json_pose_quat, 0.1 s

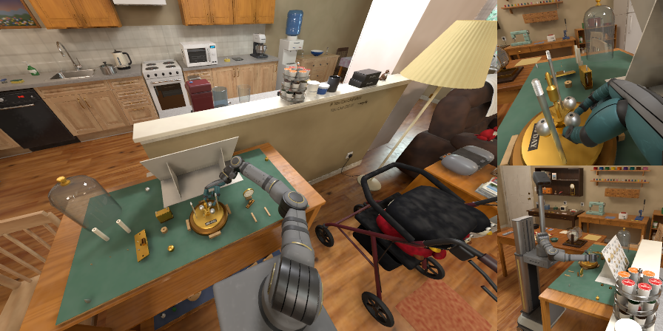R 477 129 83, -69 36 -62, 45 89 2, 12, tips 13 23 105, 13 57 105, 5 38 53. Base. Camera 17 128 708, 68 -27 -68, -37 -93 0
{"arm": {"position": [0.477, 0.129, 0.083], "rotation": [0.422, -0.204, -0.877, -0.110], "gripper": 0.012, "thumb": [0.013, 0.023, 0.105], "index": [0.013, 0.057, 0.105], "middle": [0.005, 0.038, 0.053]}, "base": [0.000, 0.000, 0.000]}

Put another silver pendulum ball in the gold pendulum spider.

{"arm": {"position": [0.477, 0.129, 0.103], "rotation": [0.422, -0.199, -0.878, -0.108], "gripper": 0.015, "thumb": [0.013, 0.020, 0.105], "index": [0.013, 0.059, 0.105], "middle": [0.005, 0.037, 0.053]}}
